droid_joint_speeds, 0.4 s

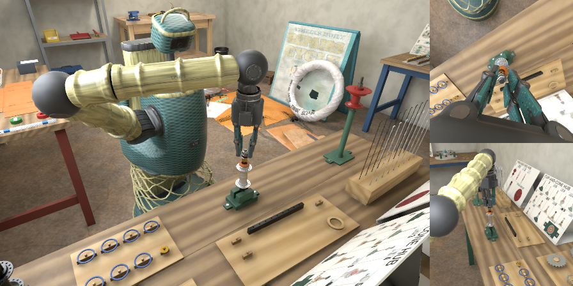R joints 140 40 66 100 -52 -94 -71, 657 -165 206, 1 0 -100, 82 57 1, 21. Torso joints 273. Base. Camera 1081 -671 622, -63 57 -52, 67 74 0

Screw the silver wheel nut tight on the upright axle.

[-0.26, 0.06, 0.35, -0.01, -0.15, -0.18, -1.94, 0.82, 0.001, 0.000, 0.000, 0.000]
